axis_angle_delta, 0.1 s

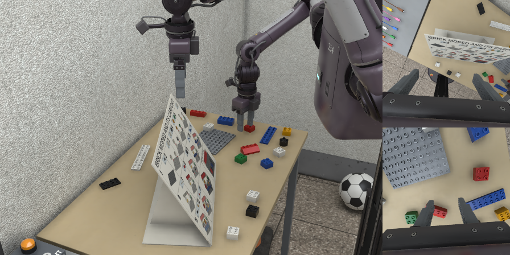R 269 -465 76, 0 -1 -100, -68 -73 0, 49. L 483 -11 445, 0 0 -100, 0 -100 0, 110. Base. Camera 442 1041 902, 2 -87 -48, -100 -1 -1

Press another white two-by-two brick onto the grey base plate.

right position: -4.4 3.2 -0.1; rotation: 0.15 0.00 -0.99 3.5
left position: 0.0 0.0 0.0
base: 0.0 0.0 0.0
